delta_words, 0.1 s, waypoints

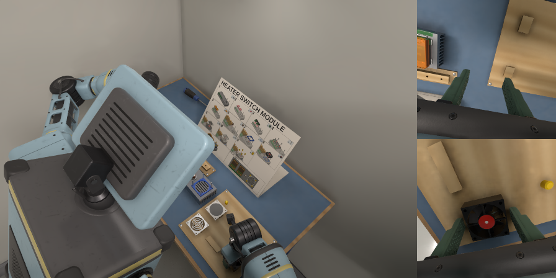R 128 950 289, 0 100 1, 84 0 55, 75. L -192 846 791, 1 100 0, -62 1 78, 55. Base. Camera 973, 3 76 64, 100 -4 0

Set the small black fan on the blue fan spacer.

R right 0 ccw 1 close 40 L right 0 tipaway 0 B500500500
